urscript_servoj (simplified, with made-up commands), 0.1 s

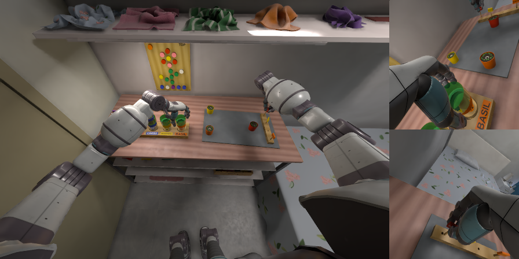R joints 57 47 -46 66 28 -104 116, 708 -622 103, 0 0 -100, -34 -94 0, 0, tips 22 47 153, 33 68 154, 9 68 154. L joints 50 29 -50 97 52 -63 -5, 681 -3 125, 2 -3 -100, -60 80 -4, 79, tips 21 -8 153, 33 -107 154, 9 -108 155. Torso joints 554. Base. Head -8 53. Camera 122 -11 746, 60 -9 -80, -15 -99 0
right: servoj([0.9985, 0.8135, -0.8055, 1.1487, 0.4811, -1.8186, 2.0214])
right: rq_move(254)
right: set_thumb([0.022, 0.047, 0.153])
right: set_index([0.033, 0.068, 0.154])
right: set_middle([0.009, 0.068, 0.154])
left: servoj([0.8805, 0.5017, -0.8780, 1.7001, 0.9038, -1.1069, -0.0913])
left: rq_move(85)
left: set_thumb([0.021, -0.008, 0.153])
left: set_index([0.033, -0.107, 0.154])
left: set_middle([0.009, -0.108, 0.155])
set_torso([0.554])
set_base([0.000, 0.000, 0.0000])
set_head([-0.1481, 0.9207])

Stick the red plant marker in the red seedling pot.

right: servoj([0.9551, 0.8982, -0.8209, 1.3859, 0.5057, -1.8651, 2.0080])
right: rq_move(255)
right: set_thumb([0.024, 0.067, 0.145])
right: set_index([0.031, 0.058, 0.150])
right: set_middle([0.008, 0.058, 0.149])
left: servoj([0.8913, 0.5055, -0.8733, 1.7177, 0.9070, -1.1243, -0.0799])
left: rq_move(84)
set_torso([0.553])
set_base([0.000, 0.000, -0.0001])
